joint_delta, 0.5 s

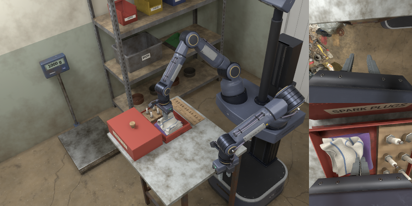R joints 9 37 -1 95 -27 48 8, 493 -289 57, 0 0 -100, 1 -100 0, 3. L joints 10 40 12 78 -31 65 -86, 555 265 122, 0 0 -100, -99 16 0, 35. Torso joints 499. Base. Camera 1198 813 1301, -38 -66 -65, -82 57 -9

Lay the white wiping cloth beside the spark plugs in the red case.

R507500503500503497493540 B500500500
